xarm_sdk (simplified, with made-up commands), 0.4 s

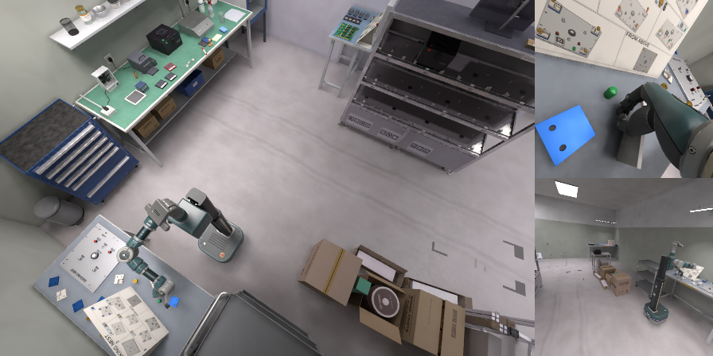R 527 38 866, -1 0 -100, 71 -71 0, 7, tips 15 33 124, 23 53 125, 6 58 125, -10 40 60, -21 39 54. Base. Camera 92 603 2585, -36 -21 -91, -51 86 1
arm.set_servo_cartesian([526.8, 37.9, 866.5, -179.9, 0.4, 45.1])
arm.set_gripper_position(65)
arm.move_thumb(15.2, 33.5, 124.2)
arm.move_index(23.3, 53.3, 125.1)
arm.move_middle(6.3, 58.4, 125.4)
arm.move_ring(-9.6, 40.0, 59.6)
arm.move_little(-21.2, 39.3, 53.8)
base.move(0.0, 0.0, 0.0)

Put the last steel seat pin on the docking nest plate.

arm.set_servo_cartesian([527.7, 25.5, 932.9, -179.9, 0.4, 45.1])
arm.set_gripper_position(0)
arm.move_thumb(15.2, 41.7, 122.1)
arm.move_index(22.6, 50.4, 124.1)
arm.move_middle(6.0, 52.9, 123.4)
arm.move_ring(-10.1, 41.4, 56.9)
arm.move_little(-21.2, 40.3, 52.0)
base.move(0.1, -0.2, 0.0)
